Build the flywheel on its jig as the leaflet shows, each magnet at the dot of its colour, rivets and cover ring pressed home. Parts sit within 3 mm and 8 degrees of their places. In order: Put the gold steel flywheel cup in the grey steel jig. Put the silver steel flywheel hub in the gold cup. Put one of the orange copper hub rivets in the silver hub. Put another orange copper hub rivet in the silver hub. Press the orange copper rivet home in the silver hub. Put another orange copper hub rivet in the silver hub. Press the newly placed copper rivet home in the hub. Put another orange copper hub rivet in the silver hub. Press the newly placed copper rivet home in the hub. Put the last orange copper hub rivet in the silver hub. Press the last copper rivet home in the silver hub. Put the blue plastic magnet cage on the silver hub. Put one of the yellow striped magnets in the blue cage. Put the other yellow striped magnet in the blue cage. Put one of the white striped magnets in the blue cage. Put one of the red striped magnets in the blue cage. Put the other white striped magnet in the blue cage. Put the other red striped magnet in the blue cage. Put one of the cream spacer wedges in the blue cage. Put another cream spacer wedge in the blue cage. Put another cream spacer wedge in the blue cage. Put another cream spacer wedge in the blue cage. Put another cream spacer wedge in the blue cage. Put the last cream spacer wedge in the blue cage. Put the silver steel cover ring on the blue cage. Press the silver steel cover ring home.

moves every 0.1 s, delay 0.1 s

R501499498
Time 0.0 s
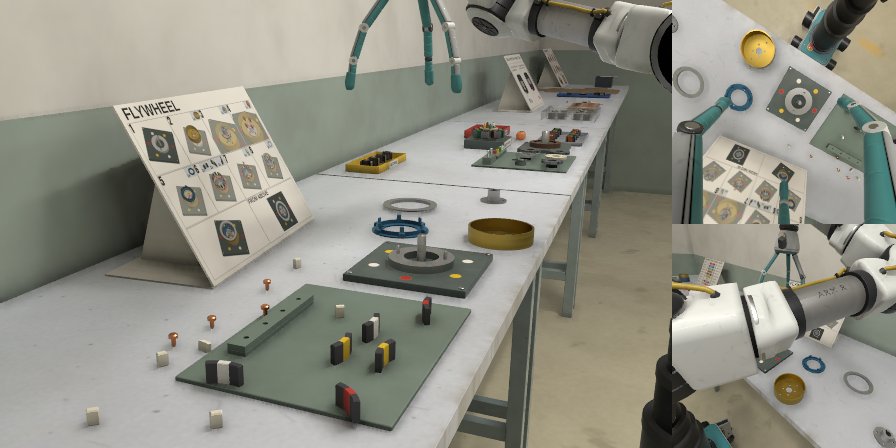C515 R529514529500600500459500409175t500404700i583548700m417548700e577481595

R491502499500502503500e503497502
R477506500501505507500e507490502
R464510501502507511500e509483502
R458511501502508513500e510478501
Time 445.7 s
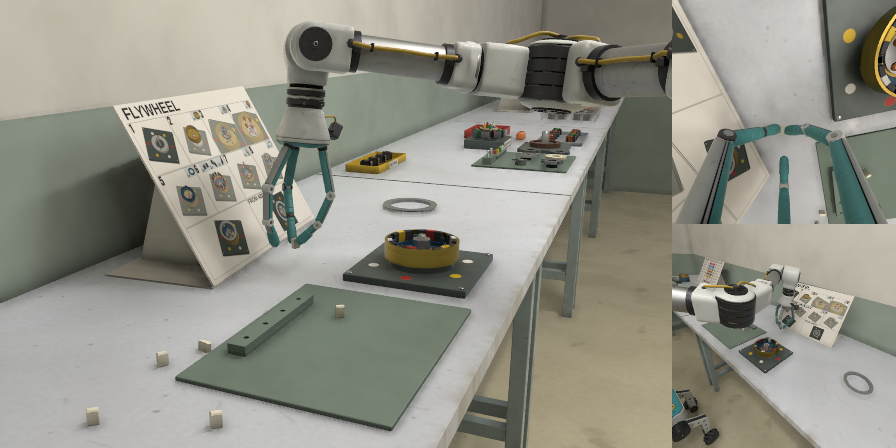C515 R484573518492599489539493408032t500488701i506504700m460523699e581510510

R531469495500494500500
R537481494500493500500
R540494494500492499500
R542498494499491500500
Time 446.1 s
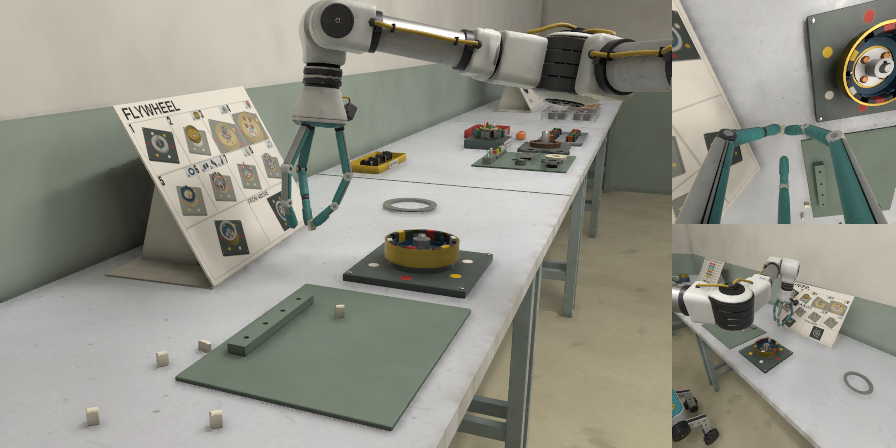C515 R492565517492599489544494410032t500488701i506504700m460523699e588507513

R544498493499490500500
R546498492499490500500
R548499492499490499500e543495506
R548499492499490499500
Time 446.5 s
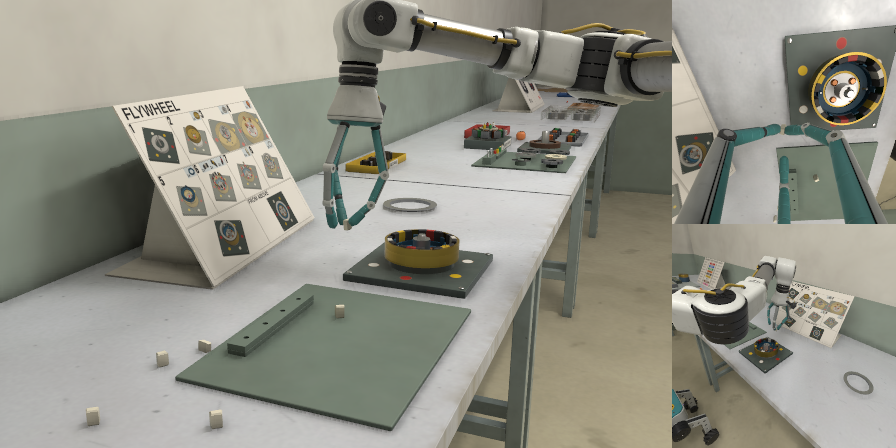C515 R504565516493599488552493415032t500488701i506504700m460523699e602507516

R548498492499490500500
R547498492499490500500
R547498492499490500500
R545499492499490499500
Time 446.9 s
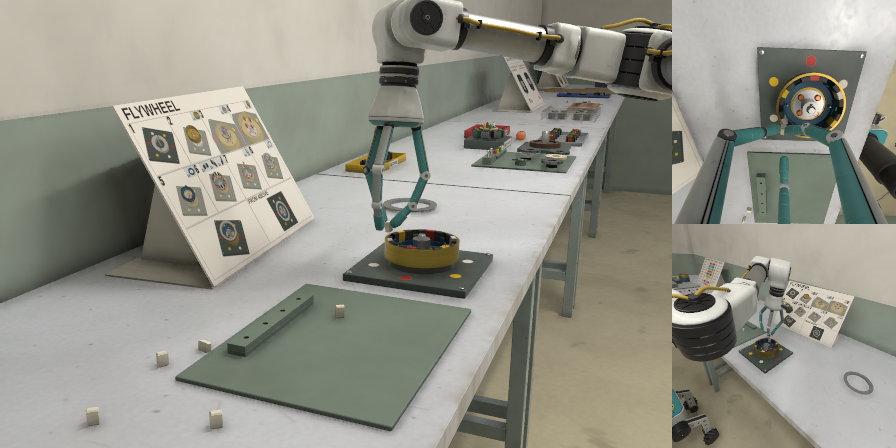C515 R523565513494599487563493423032t500488701i506504700m460523699e618505518

R543500493499491499500
R539501493499492500500
R536503494499493500500
R531505494500493500500
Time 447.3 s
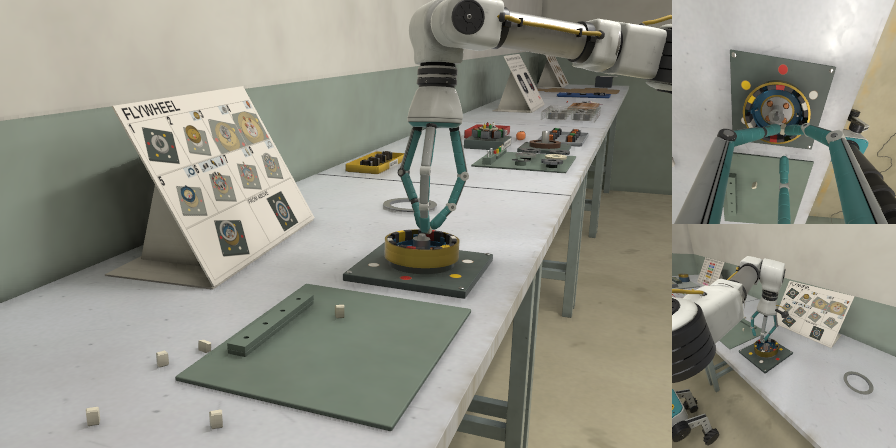C515 R537565511496599485571492430032t500488701i506504700m460523699e632504516

R521506496
R510506497
R503504499
R500502499
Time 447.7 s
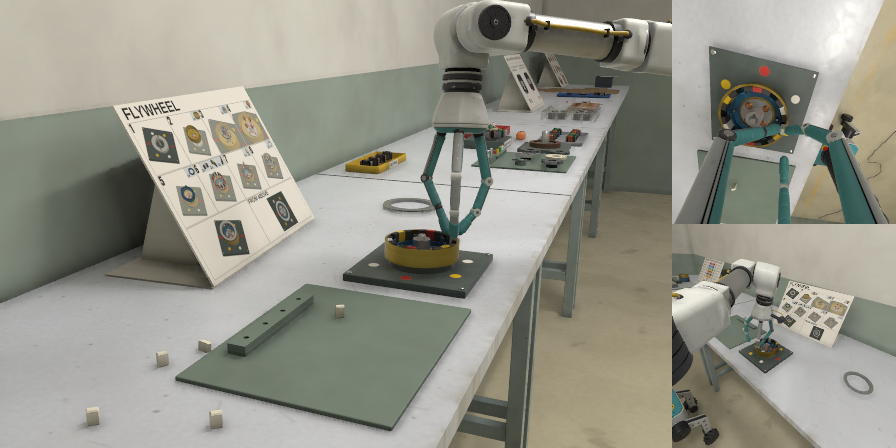C515 R546567510497599485575493434032t500488701i506504700m460523699e640503515

hold
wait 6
R501499499
R500500498
R500501498500499500500
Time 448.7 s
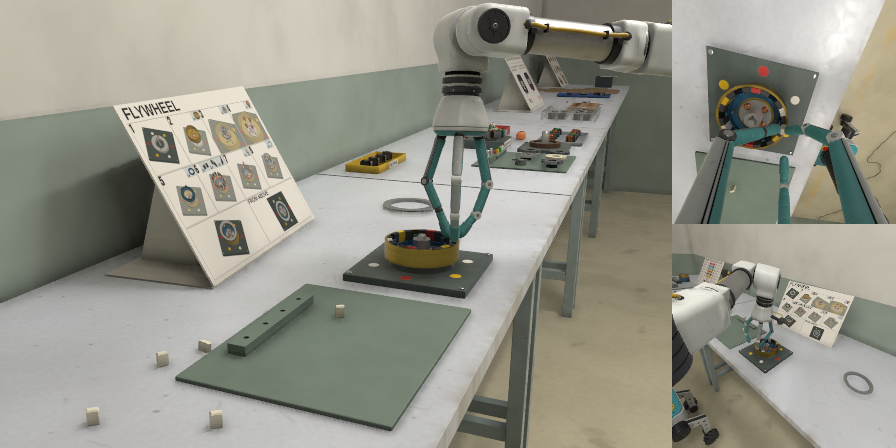C515 R546568510497599485575492434032t500488701i506504700m460523699e639503515

R500501498
hold
hold
hold
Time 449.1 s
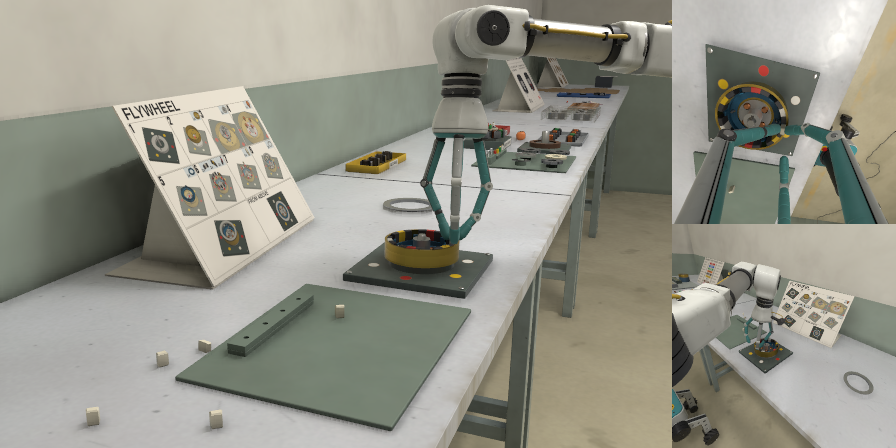C515 R546569510497599485576492435032t500488701i506504700m460523699e639503515

hold
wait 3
R500500499
hold
R500501499
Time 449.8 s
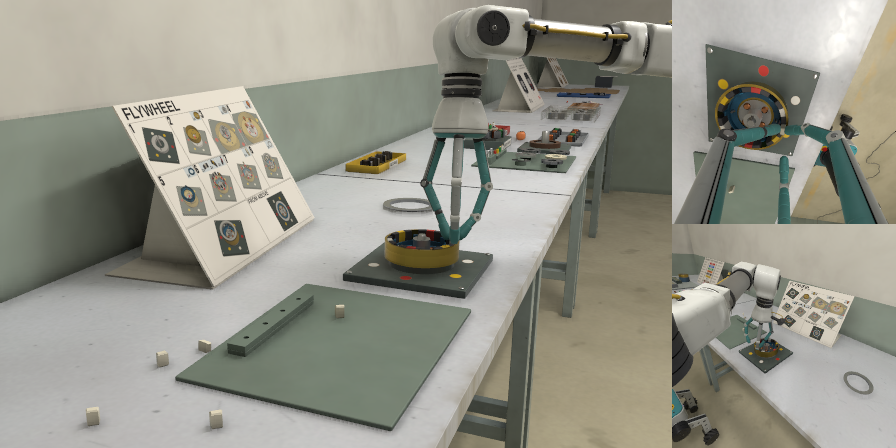C515 R546569510497599485576492435032t500488701i506504700m460523699e639503515

hold
R501501498
hold
R501501498
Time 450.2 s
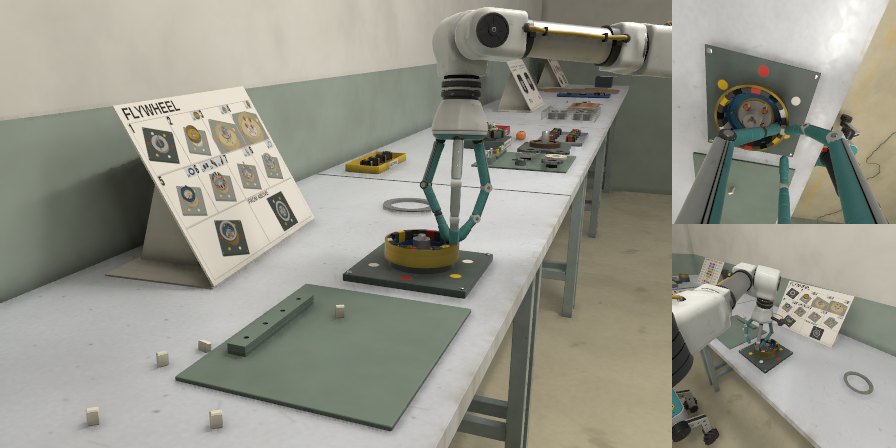C515 R545570510497599485576492435032t500488701i506504700m460523699e639503515

R500501499
hold
hold
Rt500505498
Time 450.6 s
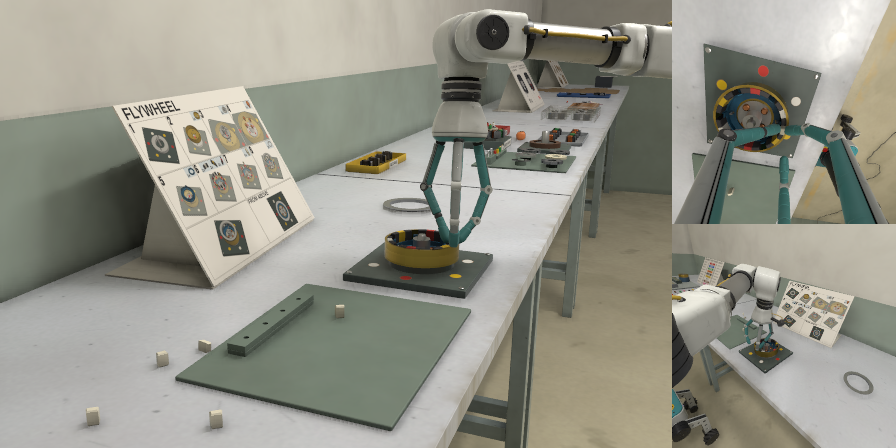C515 R545570510497599485576492435032t500488701i506504700m460523699e639503515

hold
hold
R501499498i499498499
hold
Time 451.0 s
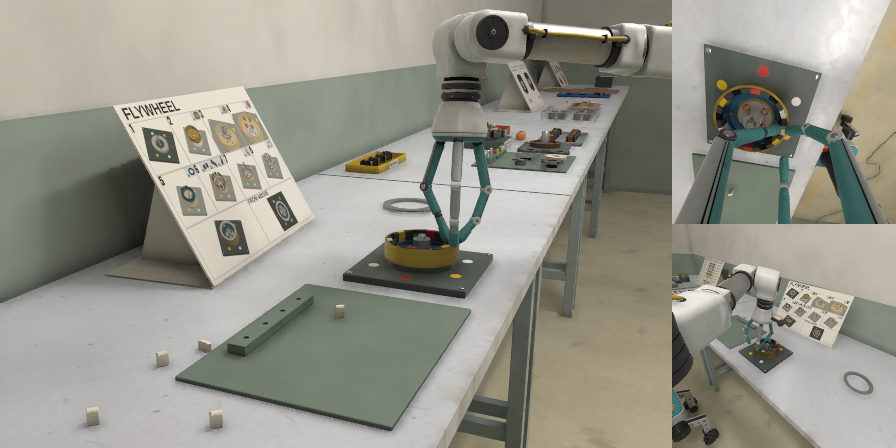C515 R545570510497599485576492435031t500489701i506504700m460523699e639503515

hold
Rt500499499i502500499
hold
Rt500499499
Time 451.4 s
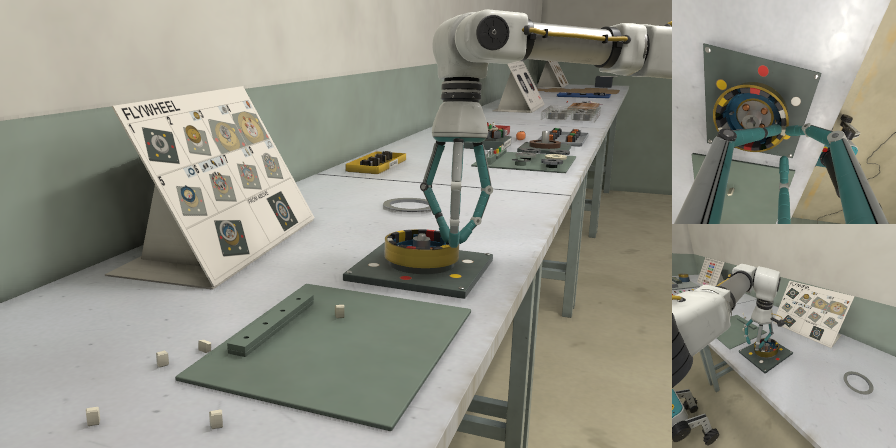C515 R546571510497599485576492435031t500489700i506505700m460523699e639503515

Rt500498500i503500500
Rt500497501i503502501
Rt500496501i503502501
Ri503502500
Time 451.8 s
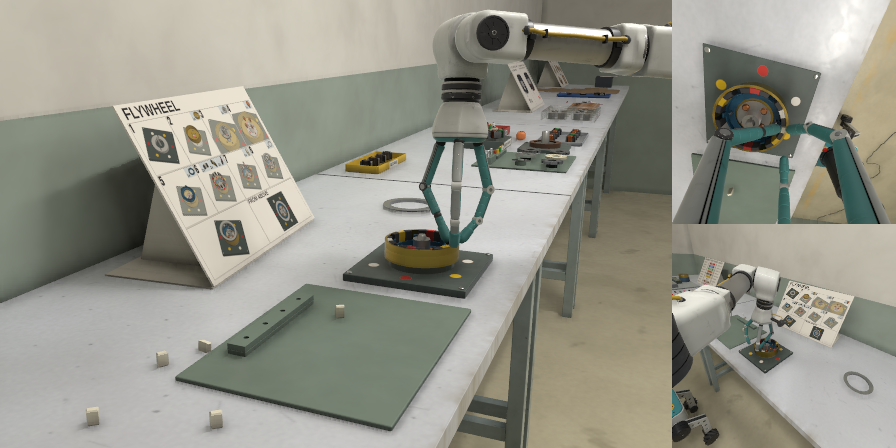C515 R546571510497599485576492435035t500487700i509505699m460523699e639503515

Ri502501500
Rt500500499
Rt500501499
Ri501500500
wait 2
R500497499
R500495499
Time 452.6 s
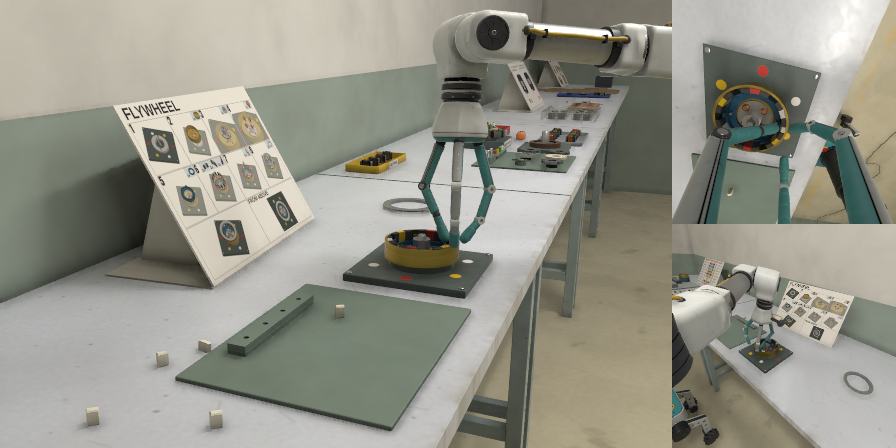C515 R546571510497599485576492435039t500484699i513508699m460523699e639503515

hold
hold
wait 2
R498497498
R496497498
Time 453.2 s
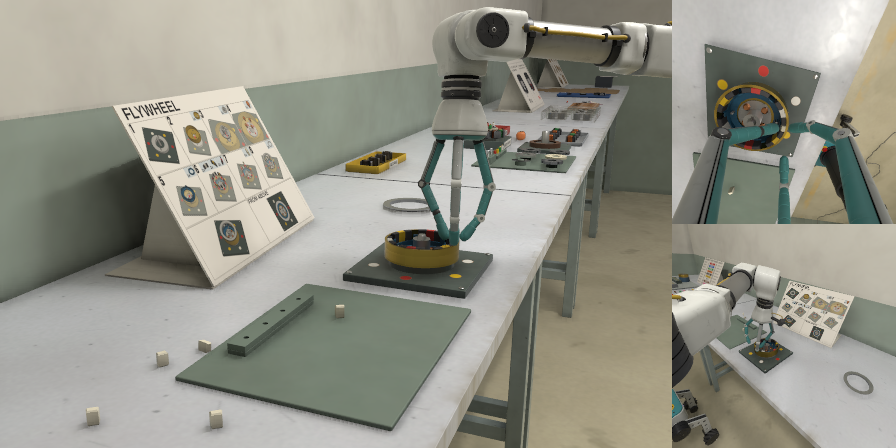C515 R546570510497599485576492435039t500484699i513508699m460523699e639503515

R494497498
R493498498
R493498498
R493498498
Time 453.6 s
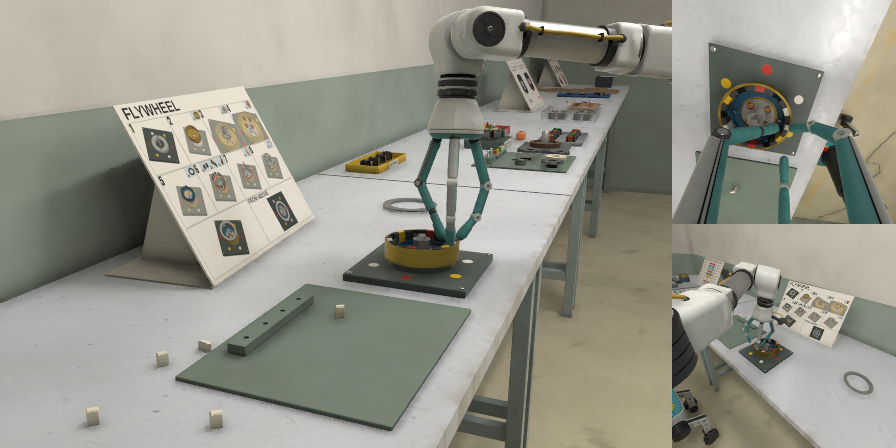C515 R544569510497599485576492435039t500484699i513508699m460523699e637503515

hold
hold
R500499499
hold
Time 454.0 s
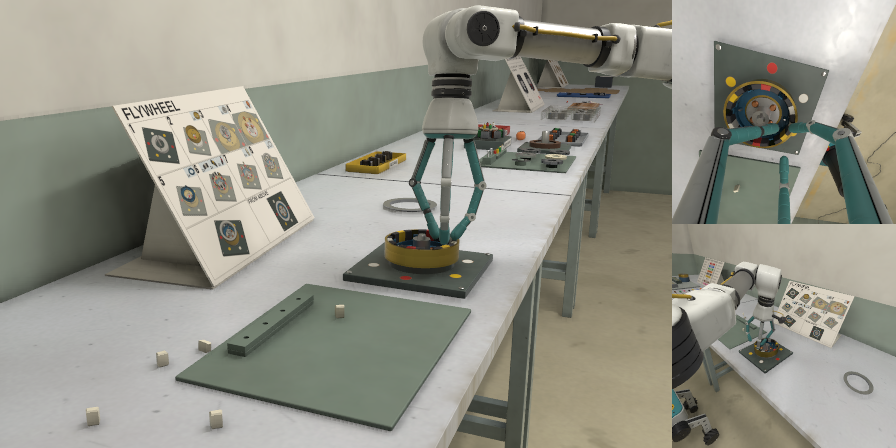C515 R542569509497599485576492435039t500484699i513508699m460523699e636504516

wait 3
R500499498
R500500498
hold
R500501499
R500501499
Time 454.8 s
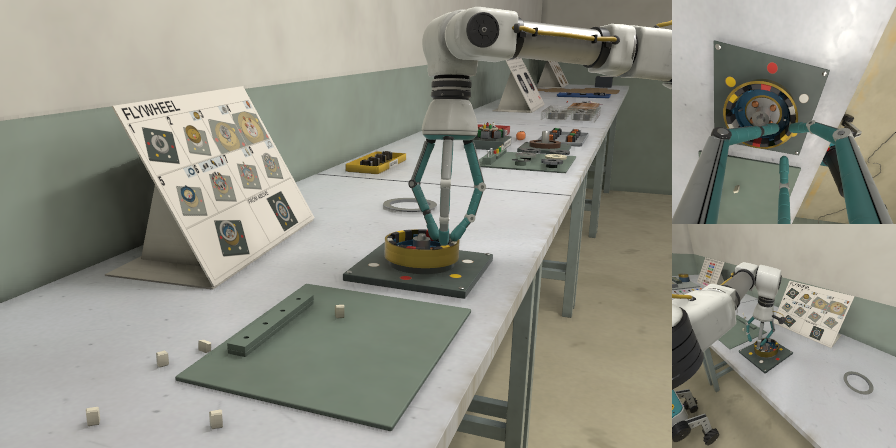C515 R542570509497599485576492435039t500484699i513508699m460523699e635504516

R500501499
R500501499
R500501499
Ri501501501
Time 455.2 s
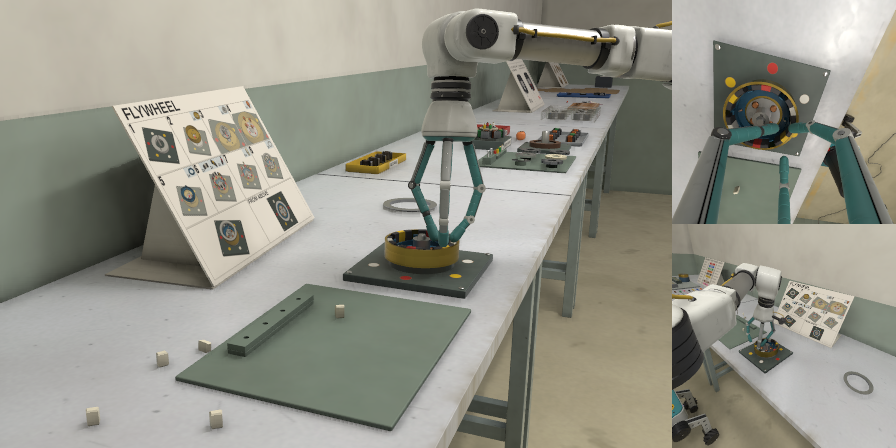C515 R542570510497599485576492435039t500484699i513507699m460523699e635504516

hold
hold
Ri503502502
hold
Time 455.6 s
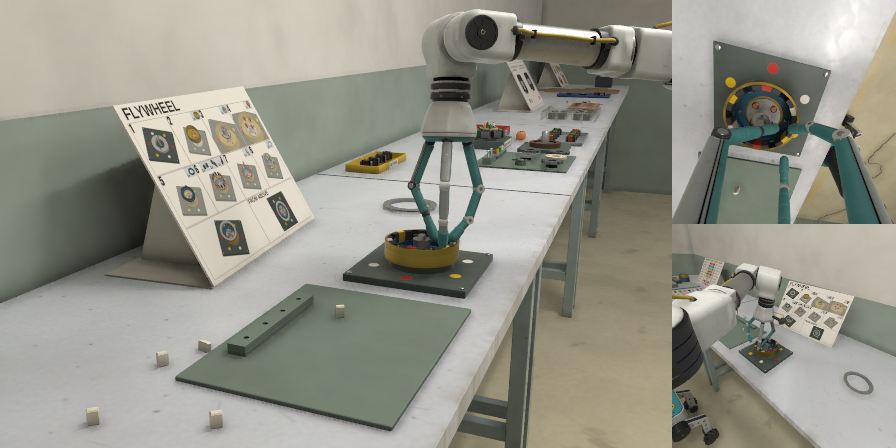C515 R541570510497599485576492435038t500484699i511507699m460523699e635504516

Ri505503502
Ri506504502
Ri508504502
Ri508503502
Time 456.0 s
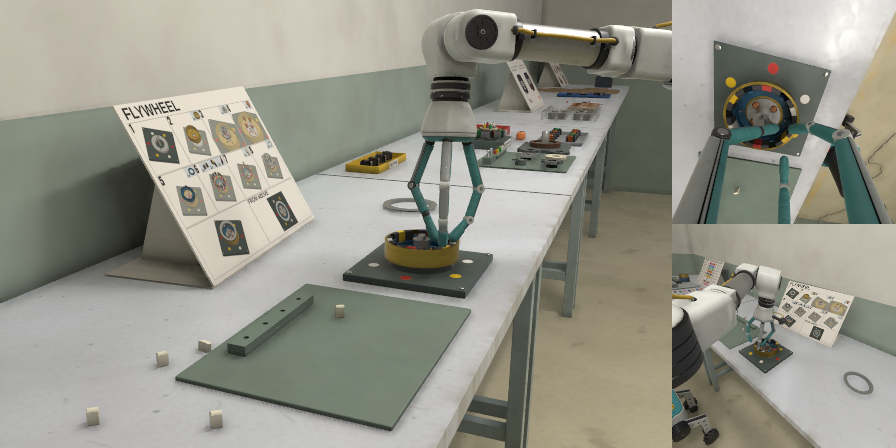C515 R541570510497599485576492435039t500484699i512508699m460523699e635504516

Ri507501502
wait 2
R501501499i506501502
R501502499
R501503499
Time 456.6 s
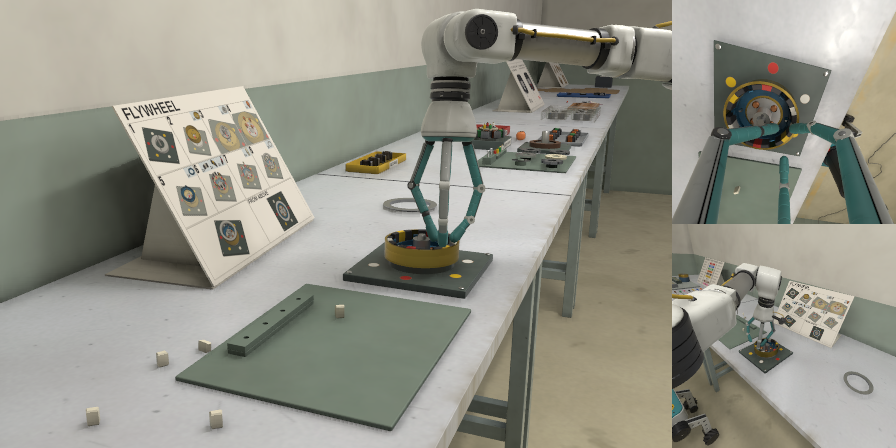C515 R541570510497599485576492435039t500484699i513509699m460523699e635504516

hold
R501504499i506501502
Ri504501501
R501504498
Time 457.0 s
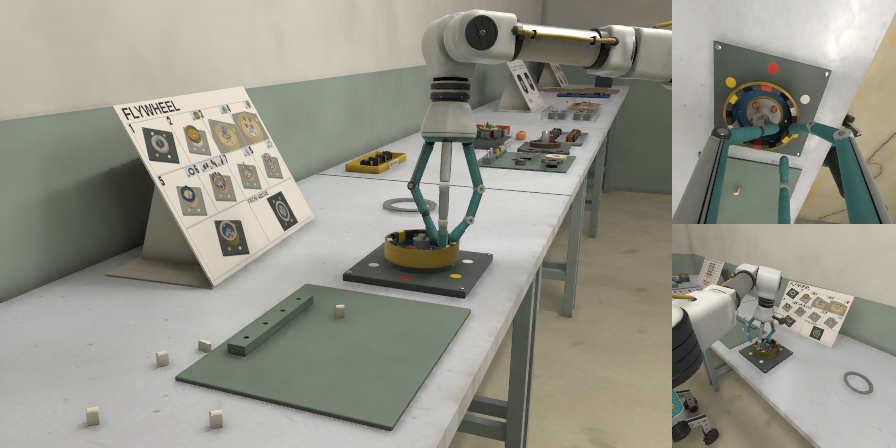C515 R541571510497599485576492435038t500484699i512507698m460523699e635504516

hold
R501503498i505502503
hold
Ri503501502
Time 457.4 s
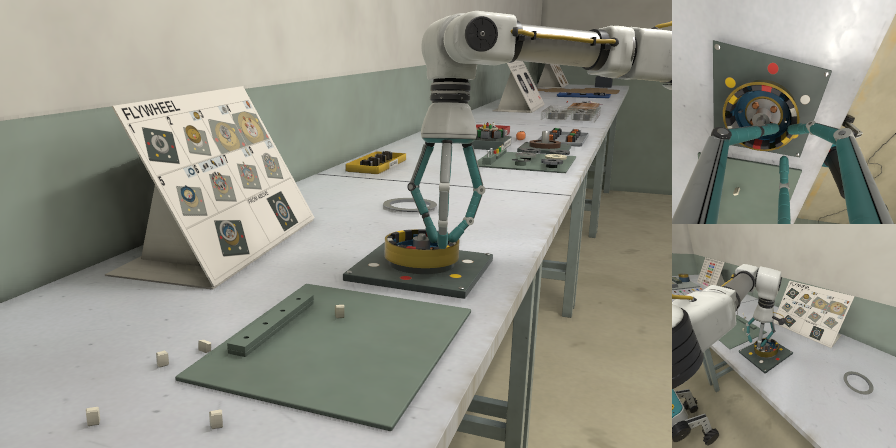C515 R541571510497599485576492435038t500484699i511507697m460523699e635504516

hold
hold
hold
hold
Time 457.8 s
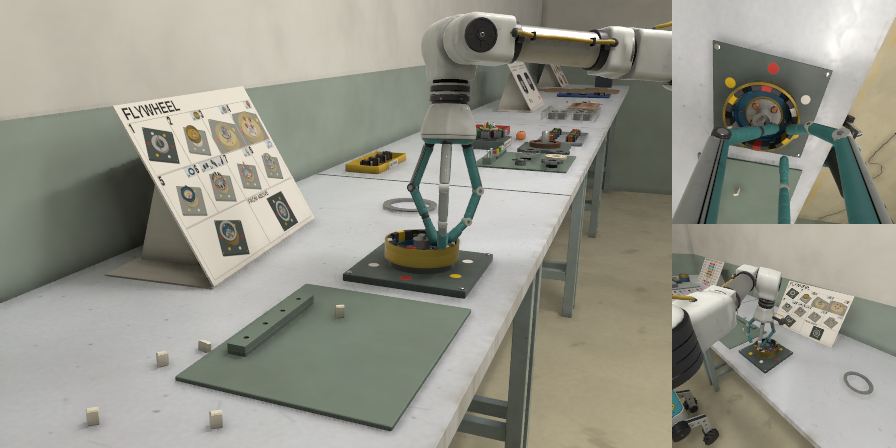C515 R541571510497599485576492435036t500484699i509505697m460523699e635504516

Ri503502501
R502501498
R502499498
R502496498
R501495498
R501493499
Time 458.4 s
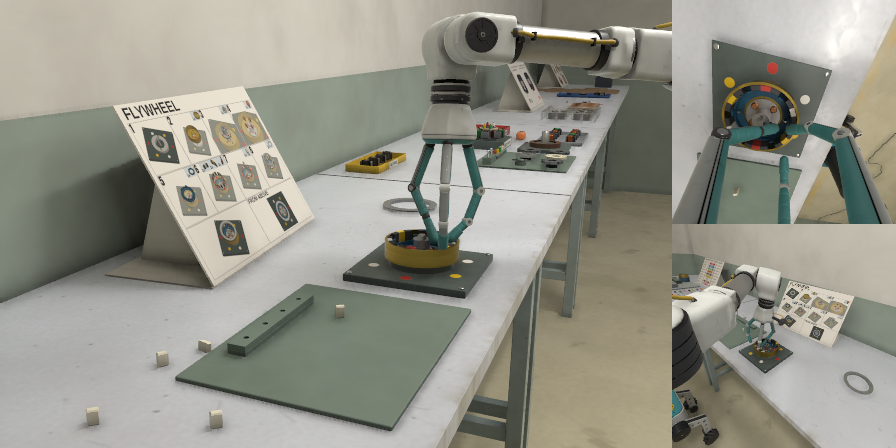C515 R542571509497599485576492435036t500484699i510505696m460523699e635504516

R501493499i501501501
R502493499
R505495498
R507496498
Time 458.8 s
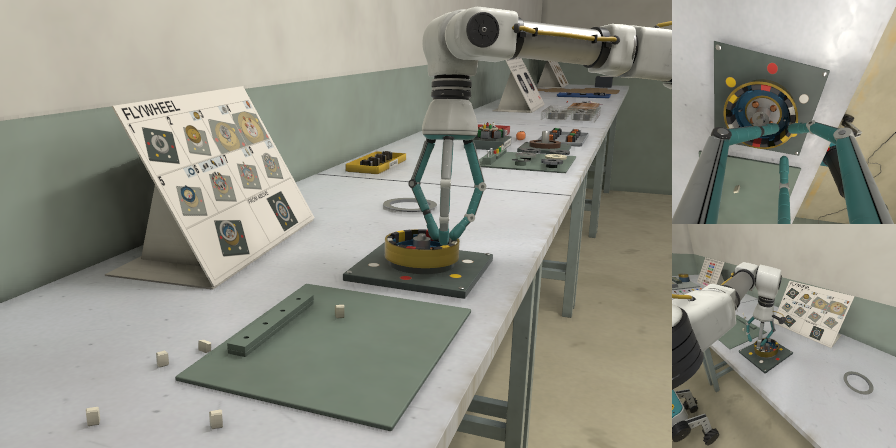C515 R542569510497599485576492435039t500484699i513507698m460523699e636504516

R509497499
R509498499
hold
hold
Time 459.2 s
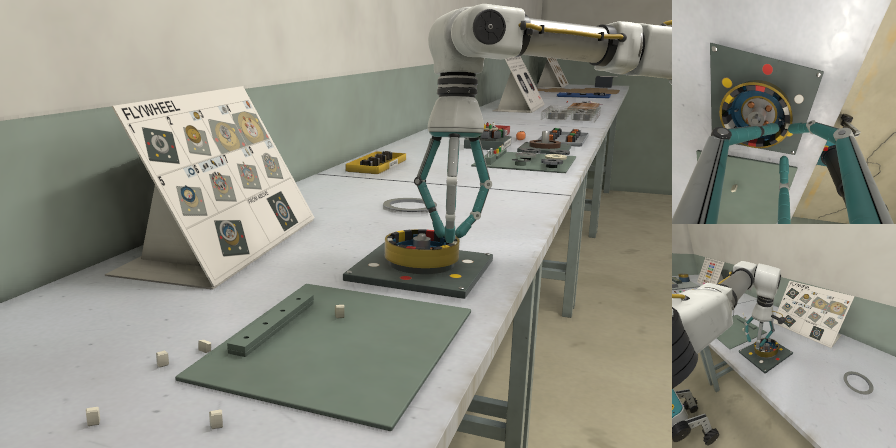C515 R544569510497599485576492435039t500484699i513507698m460523699e638503515

R501499499
hold
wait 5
R500496498
R499494497
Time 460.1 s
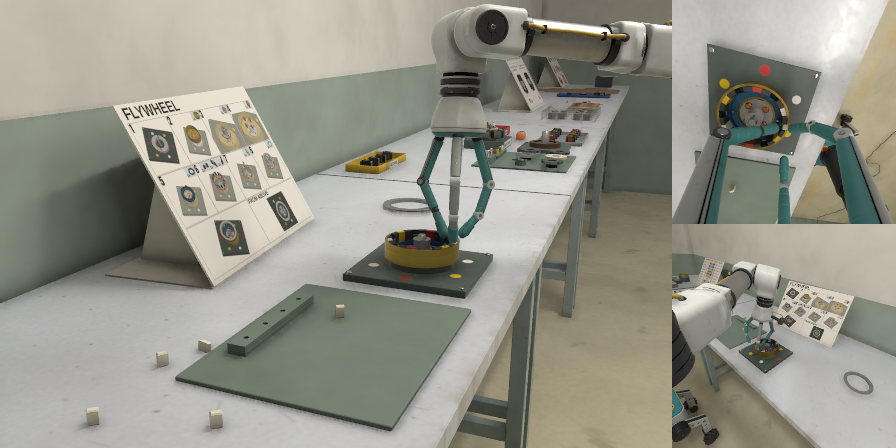C515 R545569510497599485576492435039t500484699i513507698m460523699e639503515

R491491490500502500500
R481490483500504500500
R471491476500507500500e473502505
R465494472501508500500
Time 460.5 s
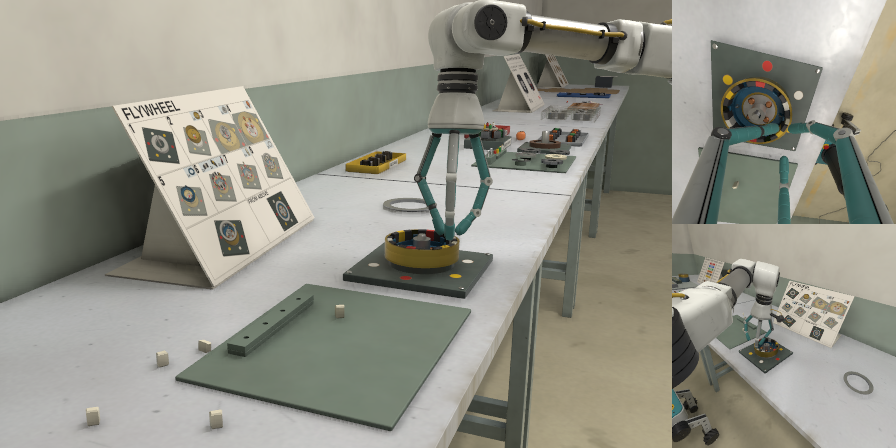C515 R543567507497599485574492434039t500484699i513507698m460523699e636503515

R462496468501509500500
R461498465501509500500
R458499463500510500500
R457498462500510500500e454506501
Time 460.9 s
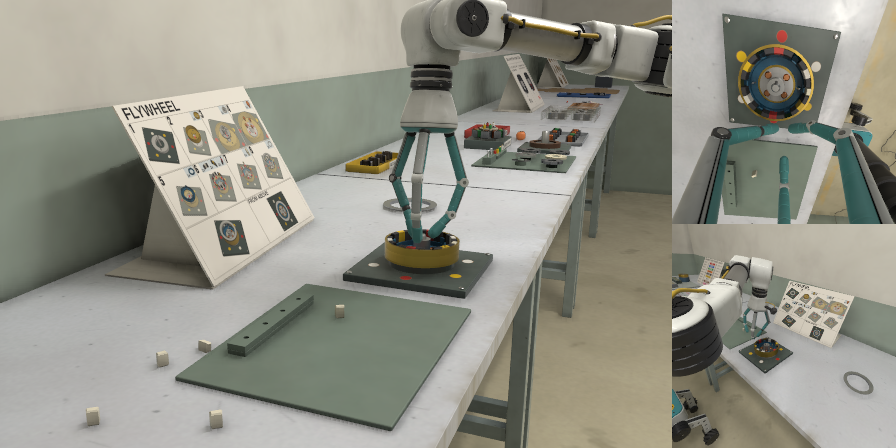C515 R530565498496599486568492427039t500484699i513507698m460523699e624505517

R455498461500511500500
R453498460501511500500
R452498459501511500500
R451498458500511500500
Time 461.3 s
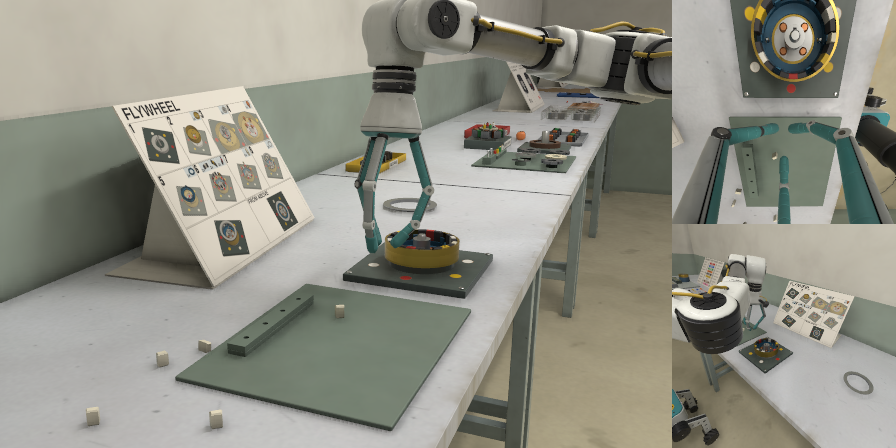C515 R515565485495599487558492419039t500484699i513507698m460523699e607507517

R450498458500512501500e446503488
R450499458500512501500
R450498457501512501500
R450498457500512501500
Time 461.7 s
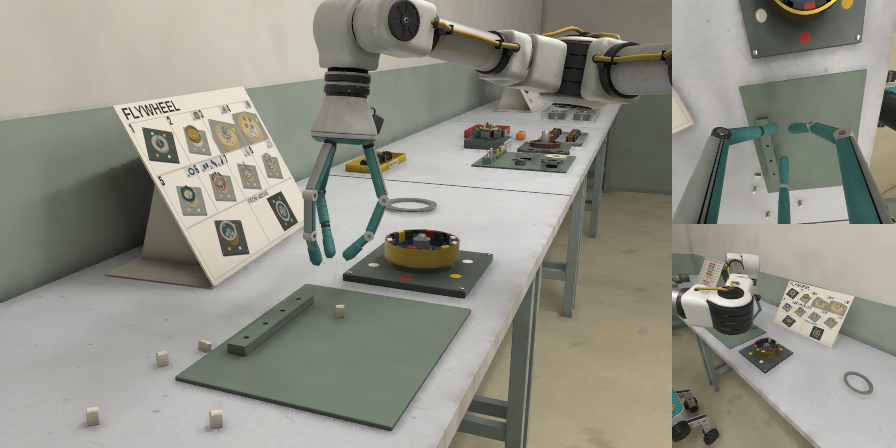C515 R500565473494599488548492413039t500484699i513507698m460523699e587509513

R450498457500512500500
R451499458500511500500
R452499459500511501500
R453498461501511501500e455498470
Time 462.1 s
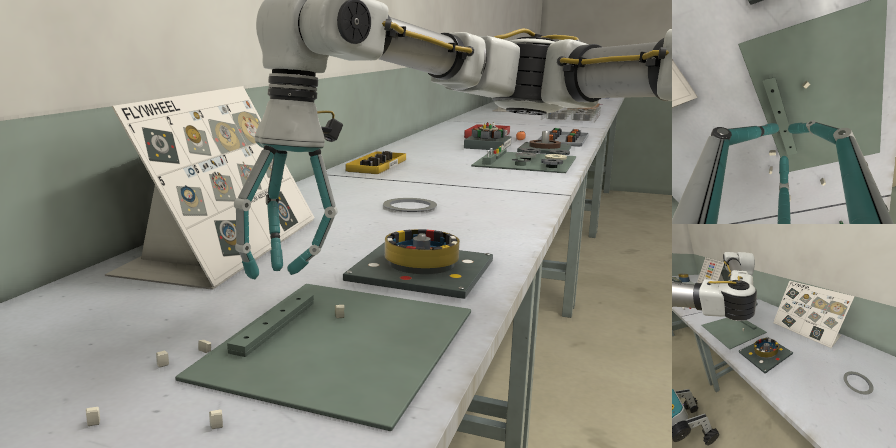C515 R481565457492599489534492406039t500484699i513507698m460523699e568510504

R456498463500511501500
R457498465500510501500
R461502466500509501500
R463507469500508501500
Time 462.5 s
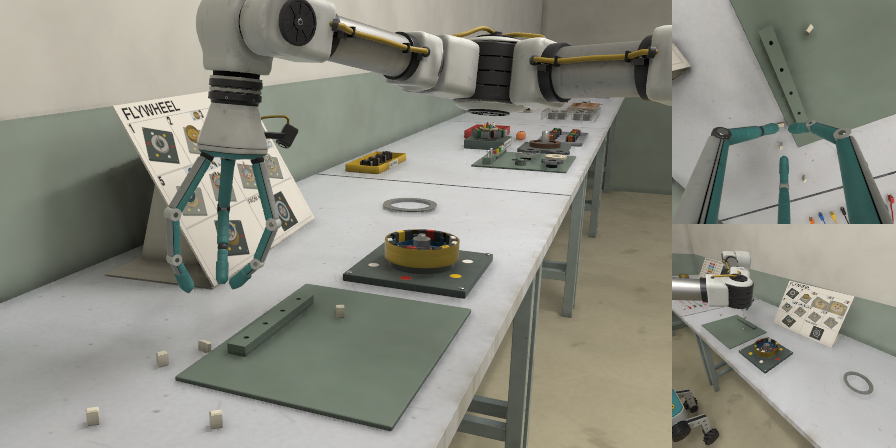C515 R465565445491599490522492403039t500484699i513507698m460523699e552509493

R466522471500508501500
R470536474500507501500
R480537481
R490525490e494511491
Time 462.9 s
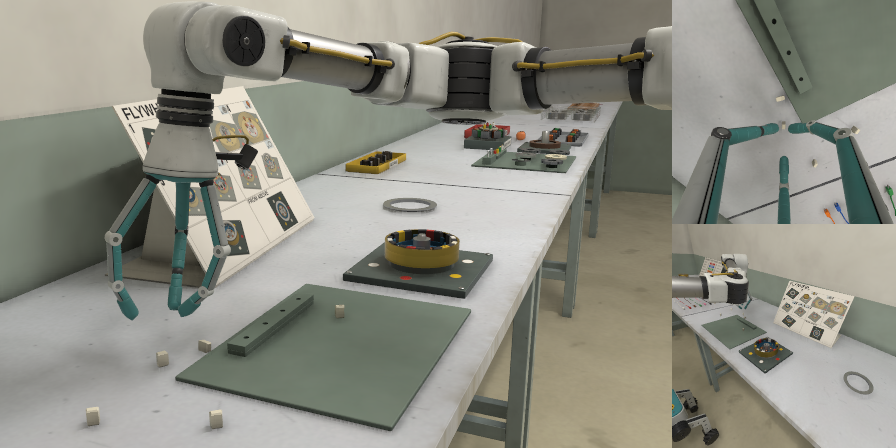C515 R453571435490599491512492401039t500484699i512507698m460523699e542512482

R498510496
R501503499
hold
hold
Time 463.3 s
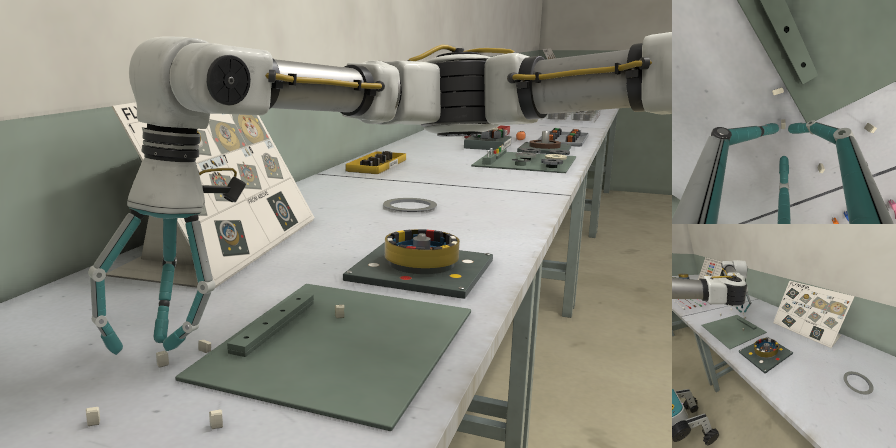C515 R450578433489599491511492401039t500484699i512507698m460523699e541514480

hold
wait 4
R500502499501502500500
R500505499501503500500
R500507499501503500500
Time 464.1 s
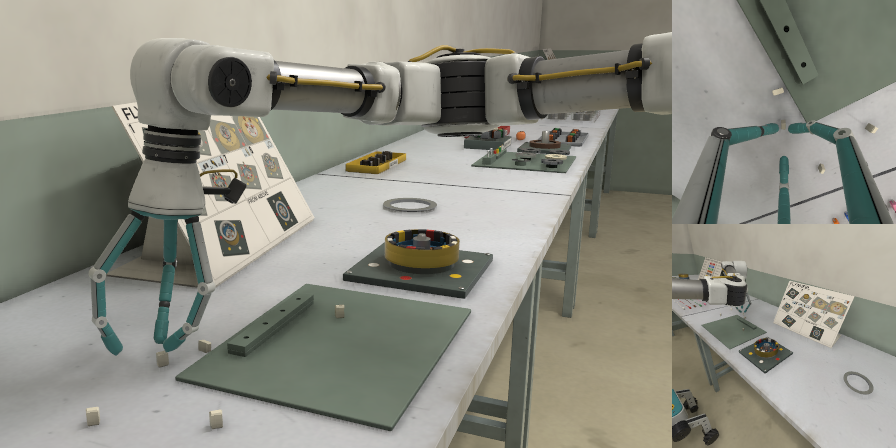C515 R450578433489599492510493401039t500484699i512507698m460523699e541514480

R501506499
R501506499
R501505498
hold
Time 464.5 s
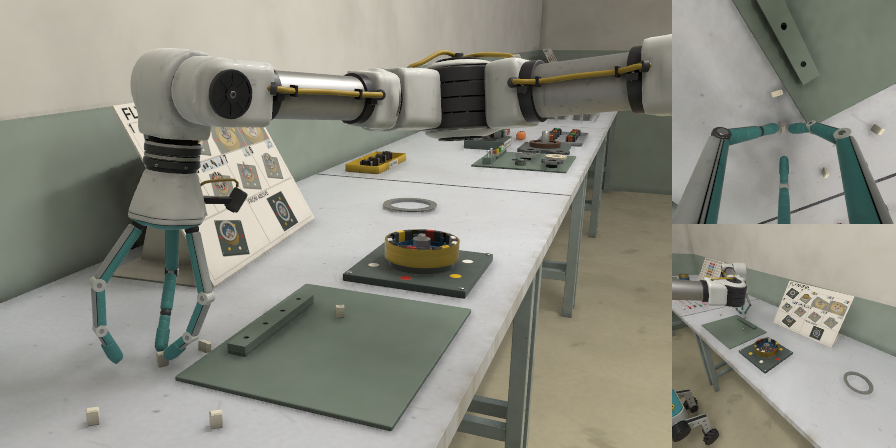C515 R450581433489599492508493401039t500484699i512507698m460523699e541516480

hold
R501500499
hold
hold
hold
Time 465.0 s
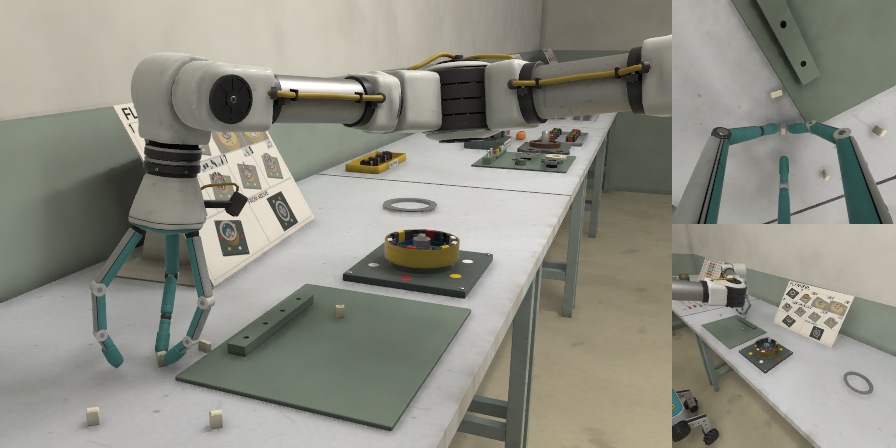C515 R450582433489599492508493401039t500484699i512507698m460523699e541516480

hold
Rt500501500i499499500
hold
Ri498499500
Rt500501500
hold
Rt500501500i498499500
Rt500501500
hold
Rt500501500i498499500
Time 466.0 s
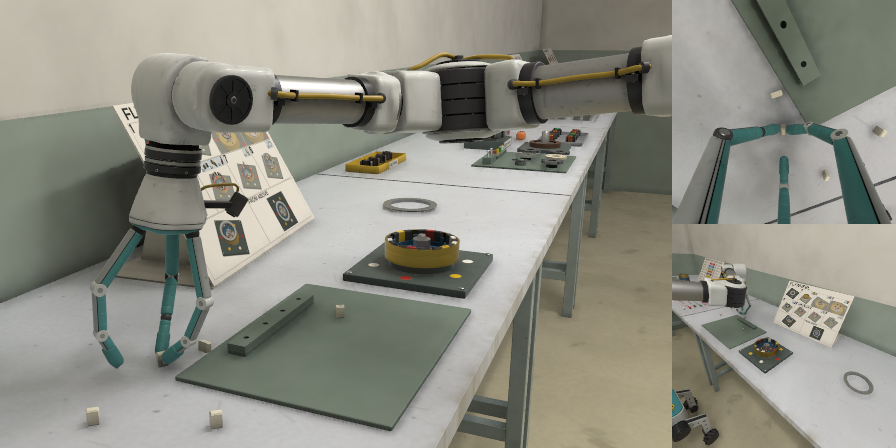C515 R450582433489599492508493401035t500486699i509505698m460523699e541516480

Rt500501500
hold
Rt500501500i498499500
hold
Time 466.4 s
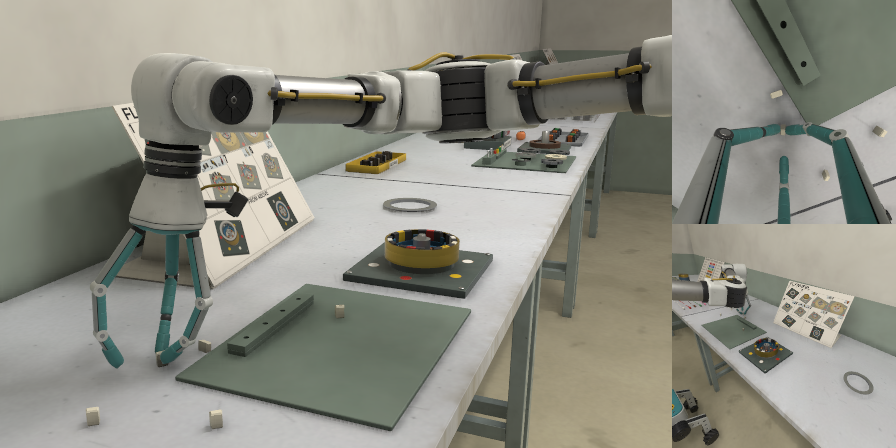C515 R450582433489599492508493401033t500487699i508504698m460523699e541516480

hold
Ri499499500
hold
Ri499498500
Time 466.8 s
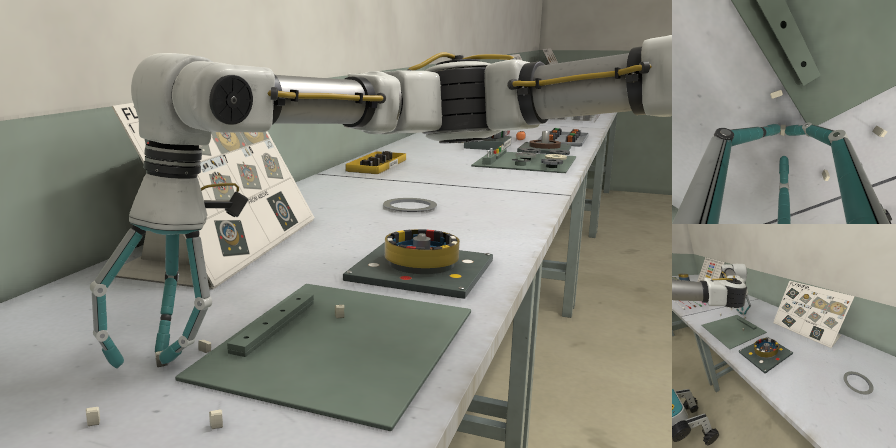C515 R450582433489599492508493401033t500487700i507504698m460523699e541516480

hold
Ri500498500
hold
hold
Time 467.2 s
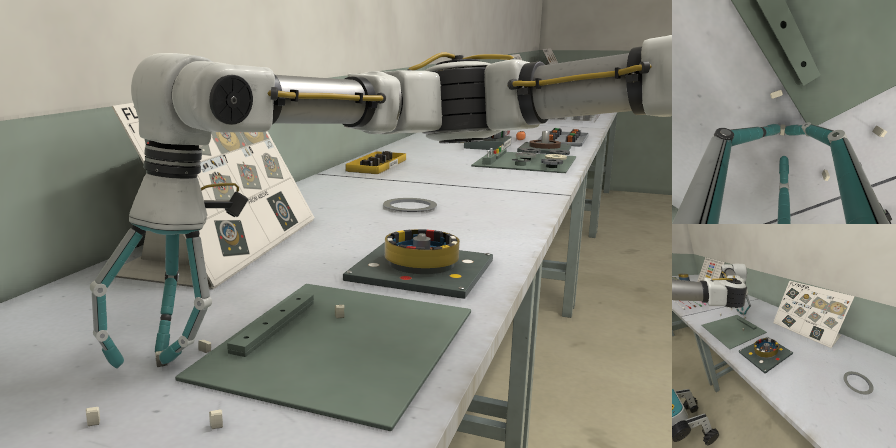C515 R450582433489599492508493401032t500487700i507504699m460523699e541516480

Rt500501501i500501501
hold
hold
Rt500503500
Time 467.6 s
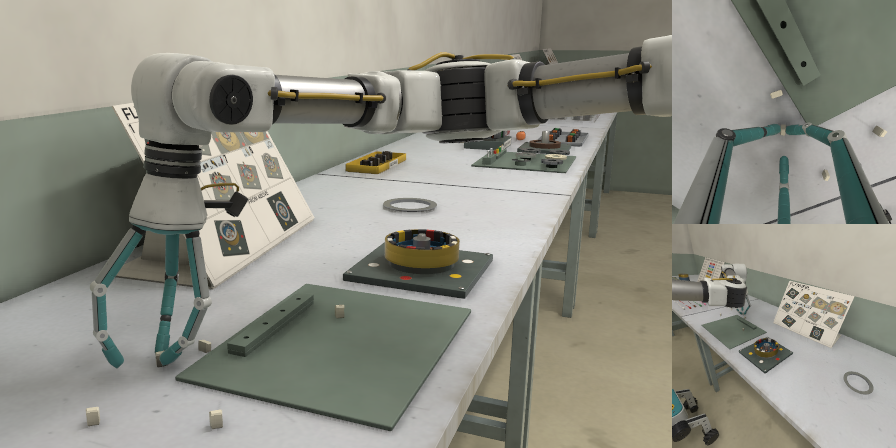C515 R450582433489599492508493401033t500488701i508505700m460523699e541516480

Rt500504499
Rt500505498i500499499
Ri500497499
Rt500504499
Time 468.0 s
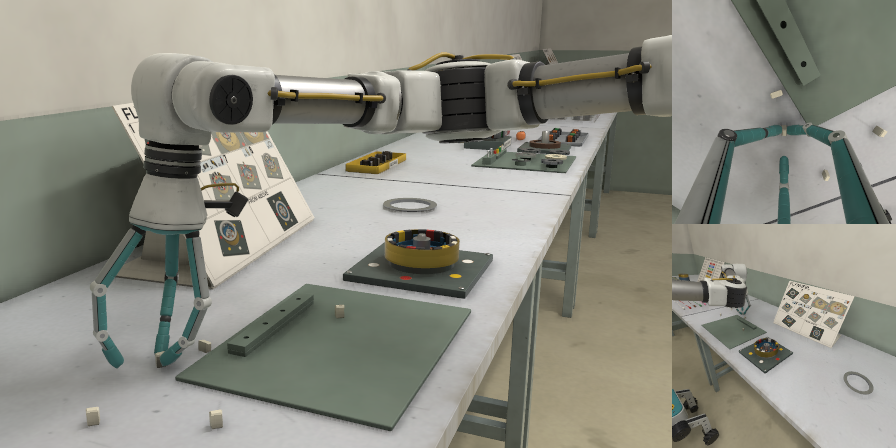C515 R450582433489599492508493401032t500491700i508506700m460523699e541516480

Ri498496499
Rt500502500
Rt500503500
hold
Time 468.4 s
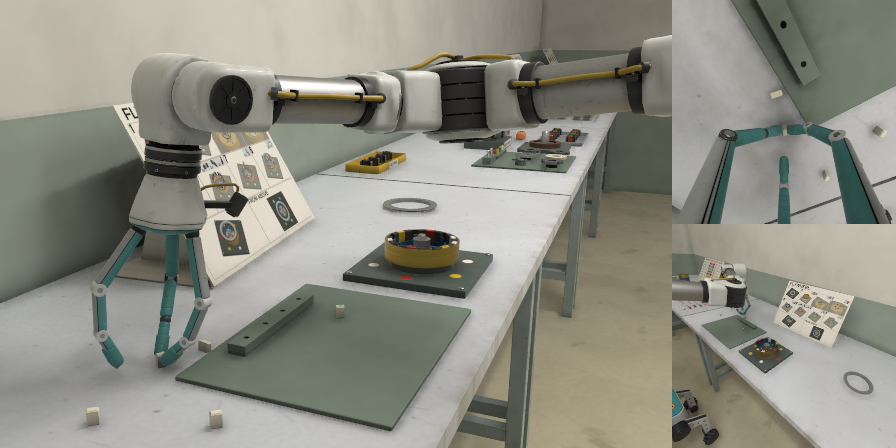C515 R450582433489599492508493401031t500491700i509506700m460523699e541516480

hold
hold
R500497499
R500495499
R500494499
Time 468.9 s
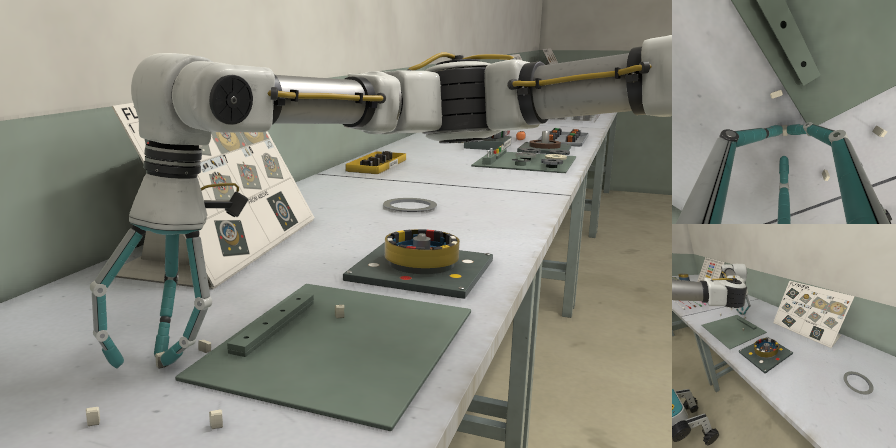C515 R450582433489599492508493401031t500492701i509506700m460523699e541516480

R500493499
R500491499
R501488498
R501486499
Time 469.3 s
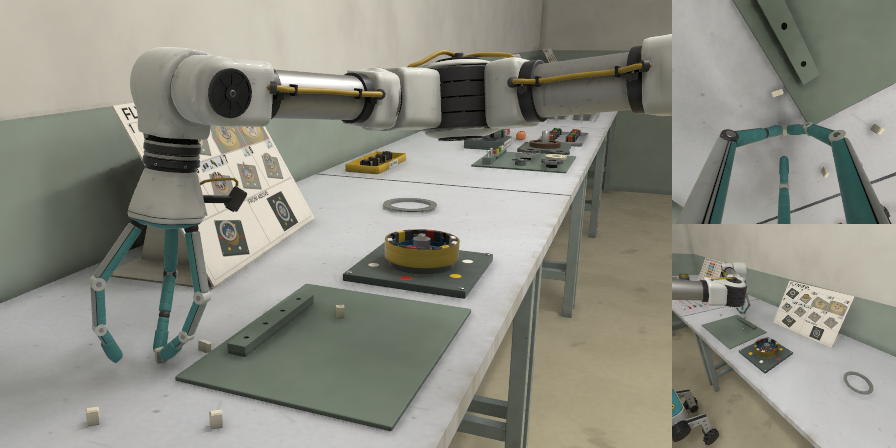C515 R450580433489599492508493401031t500492701i509506700m460523699e541515480

R501485499
R500485499
R500485499
hold
